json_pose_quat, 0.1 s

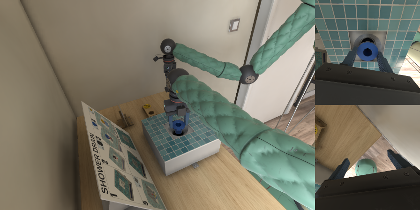R 806 -221 121, 0 0 -100, 0 -100 0, 110. L 712 183 123, 0 0 -100, -93 -38 0, 56. Base. Camera 666 715 611, 20 -79 -58, -98 -19 -7
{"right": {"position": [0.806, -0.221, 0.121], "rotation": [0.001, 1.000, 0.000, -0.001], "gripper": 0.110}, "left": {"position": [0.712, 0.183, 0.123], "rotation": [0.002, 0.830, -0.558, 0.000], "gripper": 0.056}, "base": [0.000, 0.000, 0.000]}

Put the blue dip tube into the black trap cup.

{"right": {"position": [0.807, -0.221, 0.121]}, "left": {"position": [0.714, 0.182, 0.124], "rotation": [0.001, 0.830, -0.558, -0.001], "gripper": 0.051}, "base": [0.000, 0.000, -0.001]}
